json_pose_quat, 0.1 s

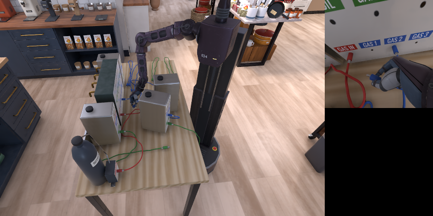R 361 -407 925, 53 47 -70, 23 -88 -41, 3, tips 14 30 105, 14 53 106, 6 38 53, -9 36 47, -18 35 42. Base. Camera 1024 262 1830, -59 -38 -71, -54 84 0
{"arm": {"position": [0.361, -0.407, 0.925], "rotation": [0.240, -0.922, -0.049, -0.301], "gripper": 0.003, "thumb": [0.014, 0.030, 0.105], "index": [0.014, 0.053, 0.106], "middle": [0.006, 0.038, 0.053], "ring": [-0.009, 0.036, 0.047], "little": [-0.018, 0.035, 0.042]}, "base": [0.000, 0.000, 0.000]}

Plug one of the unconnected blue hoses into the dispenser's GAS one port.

{"arm": {"position": [0.368, -0.413, 0.928], "rotation": [0.261, -0.908, 0.105, -0.310], "gripper": 0.000, "thumb": [0.019, 0.058, 0.091], "index": [0.019, 0.024, 0.092], "little": [-0.018, 0.035, 0.043]}}
